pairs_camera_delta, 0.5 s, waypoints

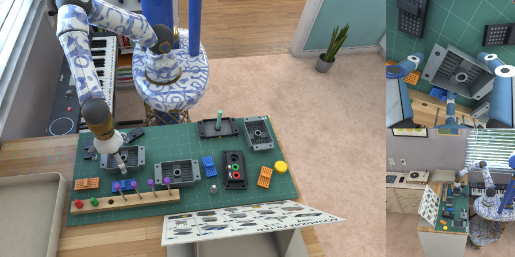R -272 102 943, -3 59 81, 99 -6 8, 114, tips 0 -65 147, 56 33 147, -56 33 147. Base. Camera 873, 2 -59 -81

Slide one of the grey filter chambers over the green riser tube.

position x=+0 y=+0 z=+0 grip=-16 thumb thumb_x=+0 thumb_y=+7 thumb_z=+0 index index_x=-8 index_y=-4 index_z=+0 middle middle_x=+7 middle_y=-4 middle_z=+0 | base forward=+0 left=+0 turn_left=+0.0
